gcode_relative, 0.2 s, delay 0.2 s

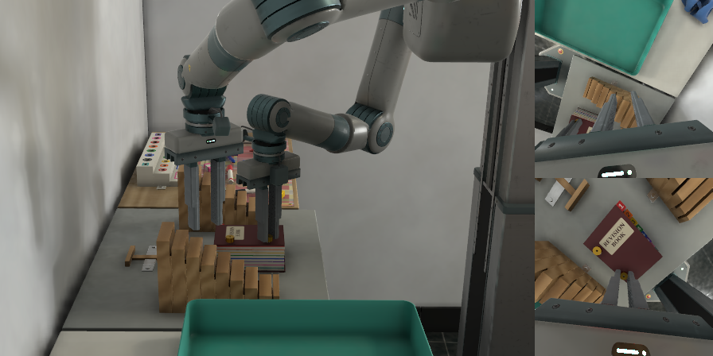R 405 49 83, 0 0 -100, -81 -59 0, 17. L 519 275 210, 1 0 -100, 85 53 0, 34. Base. Camera 427 1567 760, -1 -94 -34, -100 1 1

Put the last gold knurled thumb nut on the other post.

T1 G91 G1 X0.0 Y0.0 Z0.0 A0.0 B0.0 C0.0 S11.1
